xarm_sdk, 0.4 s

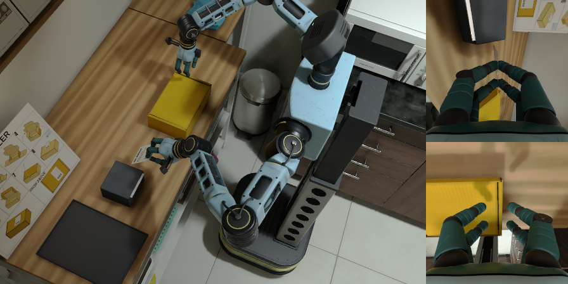R 539 -115 135, 0 0 -100, -3 -100 0, 34, tips 18 -25 131, 19 25 131, -19 25 131, -19 -25 131. L 486 298 157, 72 -1 -69, 69 0 72, 0, tips 18 6 130, 19 -4 130, -19 -3 130, -19 7 130. Base. Camera 103 979 1520, 13 -51 -85, -92 -38 8
right.set_servo_cartesian([539.5, -114.8, 135.5, 179.7, 0.1, -1.5])
right.set_gripper_position(256)
right.move_thumb(18.5, -25.2, 131.0)
right.move_index(18.6, 24.7, 130.9)
right.move_middle(-18.6, 25.3, 130.9)
right.move_ring(-18.6, -24.6, 131.1)
left.set_servo_cartesian([485.8, 297.9, 157.2, 133.6, 0.0, 89.6])
left.set_gripper_position(0)
left.move_thumb(18.5, 5.9, 130.4)
left.move_index(18.6, -4.2, 129.6)
left.move_middle(-18.6, -3.1, 129.6)
left.move_ring(-18.6, 7.2, 130.3)
base.move(0.0, 0.0, 0.0)

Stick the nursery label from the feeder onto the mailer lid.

right.set_servo_cartesian([537.8, -115.1, 136.5, 179.8, 0.0, -1.5])
right.set_gripper_position(258)
right.move_thumb(18.5, -25.6, 131.0)
right.move_index(18.6, 25.0, 131.0)
right.move_middle(-18.6, 25.4, 131.1)
right.move_ring(-18.6, -24.8, 131.1)
left.set_servo_cartesian([491.1, 176.5, 170.7, 133.8, 0.1, 89.0])
left.move_thumb(18.5, -15.2, 117.8)
left.move_index(18.6, 21.5, 112.3)
left.move_middle(-18.6, 22.9, 111.1)
left.move_ring(-18.6, -21.6, 111.1)
